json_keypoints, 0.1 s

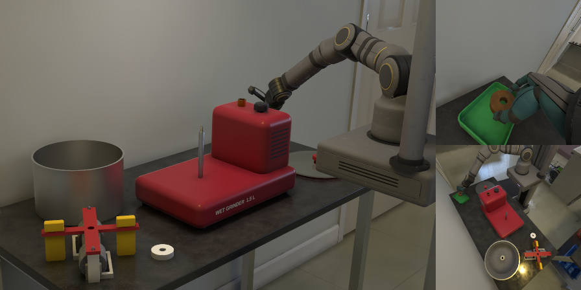R 679 -185 81, 46 19 -87, 38 -92 0, 29, tips 12 10 105, 12 67 105, 5 38 53. Base. Camera -673 1442 731, 65 -69 -33, -72 -69 4
{"arm": {"points": [623.7, -208.0, 185.2, 669.7, -162.5, 81.2, 688.5, -208.3, 81.2], "thumb": [11.9, 10.2, 104.6], "index": [11.8, 67.0, 105.0], "middle": [5.0, 37.5, 52.7]}, "base": [0.0, 0.0, 0.000]}

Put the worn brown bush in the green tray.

{"arm": {"points": [624.1, -208.3, 177.8, 672.6, -169.5, 73.7, 685.9, -200.9, 73.8], "thumb": [15.2, 45.4, 94.5], "index": [16.7, 33.3, 94.1], "middle": [5.0, 37.1, 53.3]}, "base": [0.0, 0.1, 0.000]}
